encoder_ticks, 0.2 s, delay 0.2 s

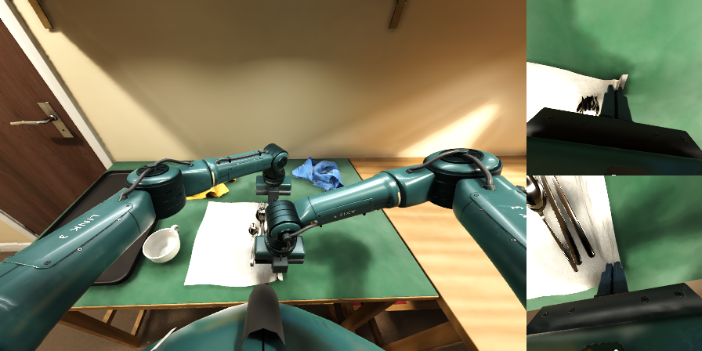R joints 84 21 -109 115 -104 73 97, 325 -36 813, 0 0 -100, 0 -100 0, 2. L joints 77 -3 -93 49 81 -80 -127, 543 -32 813, 1 0 -100, -1 -100 0, 2. Torso joints 373. Base. Head 0 40. Camera 114 0 1311, 77 0 -64, 0 -100 0
3007,2289,805,3362,862,2880,3155,2,2921,2011,994,2604,2966,1139,599,2,373,0,0,2048,2048,2503

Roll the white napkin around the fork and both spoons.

3013,2280,808,3361,870,2890,3160,0,2936,2021,975,2620,2991,1149,605,0,373,0,0,2048,2048,2503
